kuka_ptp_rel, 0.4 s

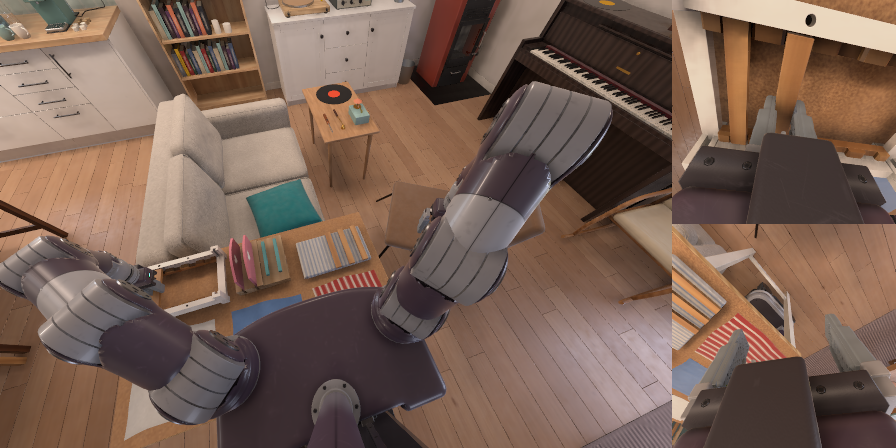R joints 52 7 26 118 0 30 -23, 246 -421 252, 0 1 -100, -48 -88 0, 94. L joints 43 58 23 66 0 33 -43, 407 506 60, -1 -1 -100, 0 -100 1, 21. Torso joints 759. Base. Camera 7 -20 860, 50 -16 -85, -30 -95 0

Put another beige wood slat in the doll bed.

L: PTP_REL {A1 -0.03, A2 1.41, A3 -0.01, A4 -0.95, A5 0.00, A6 -0.45, A7 0.02}
L: GRIP(0.0)
